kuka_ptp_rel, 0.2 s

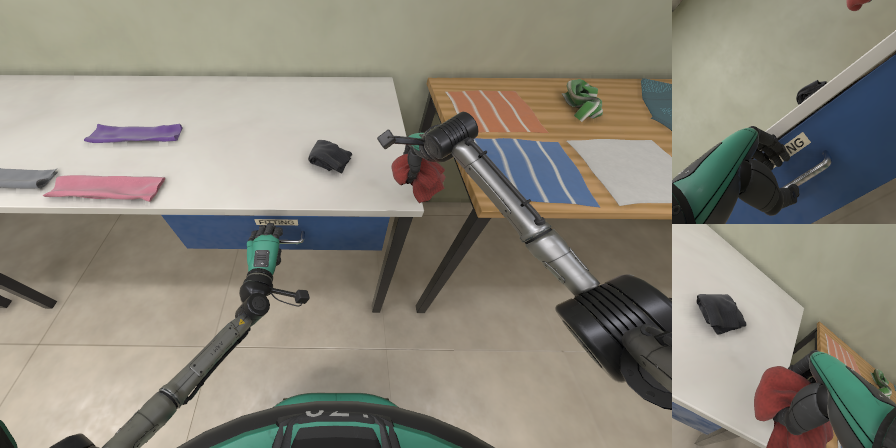R joints 40 26 -35 86 18 -68 33, 620 -178 899, 8 0 -100, 100 -4 8, 13, tips 15 28 125, 22 56 126, 4 57 125, -12 50 122, -28 52 109. L joints 3 16 -30 75 -104 -28 126, 528 158 728, 71 0 -71, -71 0 -71, 34, tips 15 -22 124, 21 -71 125, 4 -71 125, -12 -72 122, -27 -74 109. Torso joints 310. Base. Head 0 49. Camera 105 0 1358, 61 0 -79, 0 -100 0

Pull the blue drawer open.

R: PTP_REL {A1 0.03, A2 -0.04, A3 -0.02, A4 -0.07, A5 -0.01, A6 0.01, A7 -0.01}
R: GRIP(0.0)
L: PTP_REL {A1 1.39, A2 -0.01, A3 -1.11, A4 -2.28, A5 -0.89, A6 -0.77, A7 1.98}
L: GRIP(28.8)
L: SET_thumb({thumb_x 0.0, thumb_y -3.6, thumb_z 0.4})
L: SET_index({index_x 0.0, index_y 2.1, index_z 0.1})
L: SET_middle({middle_x 0.0, middle_y 0.7, middle_z 0.2})
L: SET_ring({ring_x 0.0, ring_y 2.7, ring_z 0.0})
L: SET_little({little_x 0.1, little_y 3.1, little_z 0.0})
